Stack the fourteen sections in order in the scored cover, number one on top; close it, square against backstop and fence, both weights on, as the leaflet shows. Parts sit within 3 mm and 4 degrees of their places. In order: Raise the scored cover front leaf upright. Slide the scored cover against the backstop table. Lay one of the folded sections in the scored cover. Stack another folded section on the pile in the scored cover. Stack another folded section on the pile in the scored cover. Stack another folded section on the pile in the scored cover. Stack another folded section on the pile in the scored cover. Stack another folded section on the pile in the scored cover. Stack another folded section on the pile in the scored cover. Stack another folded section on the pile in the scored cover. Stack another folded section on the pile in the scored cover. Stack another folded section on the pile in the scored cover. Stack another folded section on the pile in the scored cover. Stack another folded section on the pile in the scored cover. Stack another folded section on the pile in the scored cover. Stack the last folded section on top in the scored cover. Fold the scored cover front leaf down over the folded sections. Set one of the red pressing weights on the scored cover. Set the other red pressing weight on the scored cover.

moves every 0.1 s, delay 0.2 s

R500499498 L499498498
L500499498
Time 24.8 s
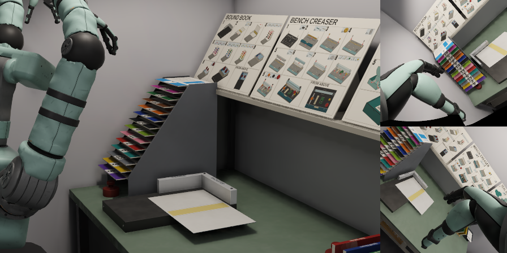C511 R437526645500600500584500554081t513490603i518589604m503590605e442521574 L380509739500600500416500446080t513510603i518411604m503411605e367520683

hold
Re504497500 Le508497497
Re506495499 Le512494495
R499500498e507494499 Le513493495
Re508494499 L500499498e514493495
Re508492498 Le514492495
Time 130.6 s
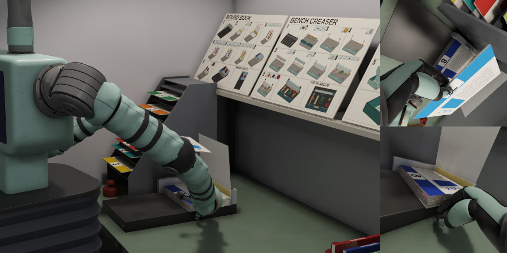C511 R507660702468581548549471582005t513530605i518548605m503548605e491586608 L476607721594508533508400503000t513466604i519456604m505456604e372610706

L505547499498494502500e502504489
L504544500498495503500e504503490
L501526501
L498508502
hold
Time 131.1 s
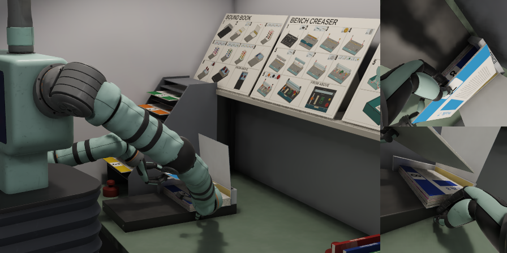C511 R507660702468581548549471582005t513530605i518548605m503548605e491586608 L480634719589514543513401506000t513466604i517456604m504456604e373613698

hold
hold
hold
hold
L499498502m500507497
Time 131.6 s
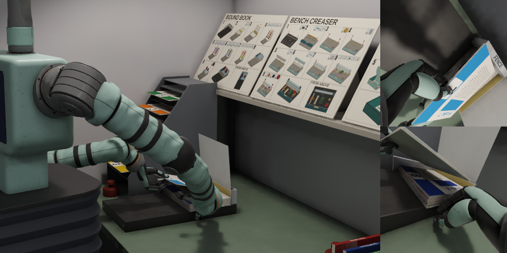C511 R507660702468581548549471582005t513530605i518548605m503548605e491586608 L480635719589514543513401506000t513466604i517456604m504456604e373613698

hold
Ri501513503
hold
hold
L504501505499498507500
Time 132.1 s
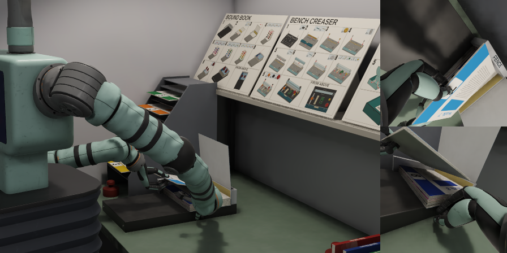C511 R507660702468581548549471582005t513530605i518548606m503548605e491586608 L480635720589515543513401506000t513466604i517456604m503456604e373613698

Ri502512502 L510504508497498515500
L513508508495499517500e535489507
L512511510493499516500e534485514
Ri502511501 L511511510492499513500e530482517
L510510510492499511500e527481516
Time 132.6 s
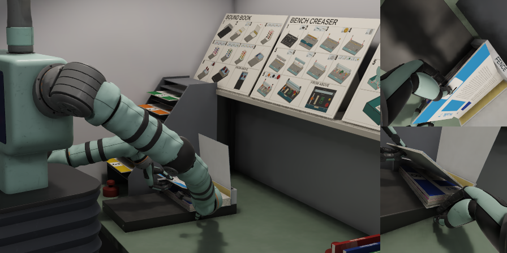C511 R507660702468581548549471582006t513530605i518549606m503548605e491586608 L485639723583535544533406512000t513466604i517456604m503456604e387609701

L509507510492499510500t503472484i500517491e526482511
L508505508492500508500t502479490i500514494m500507497e523483509
L504502505495500506500t501493498i500505498m500503499e516487506
L500499502497500504500t501501500i500500499m500501499e510492503
L499498501498500503500t501502500i500500499m501500499
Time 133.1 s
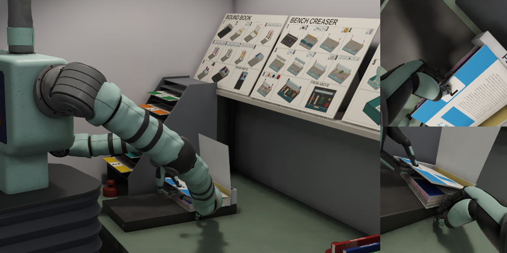C511 R507660702468581548549471582005t513530605i518548605m503548605e491586608 L490644727574555539549416524000t512464603i517454605m503454606e398601707

L500498502499500503500t501502500i500499500m501499499e507493504
L500498502498500503500t501502500i499499500m500499499e506492506
Ri502513503 L499499501498500503500t501503500i499497500m500497500e506493505
L499498501498500502500t500503500m500497500e506494503
L495498503498500502500t500502500m500498500
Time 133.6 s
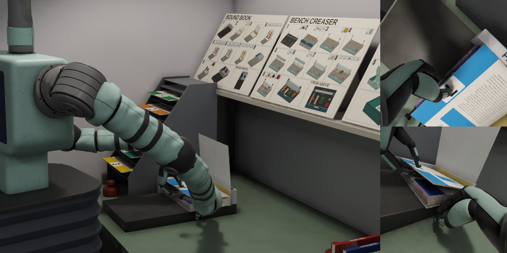C511 R507660702468581548549471582005t513530605i518548605m503548605e491586608 L491645727570562536555421528004t512468604i516451605m503451605e403597710

L476498508499500502500
L459499512i500501500m500501500
L469499509
L488499504t500501500i501501500m500500499
Ri502512502 Lt500502501m500499500
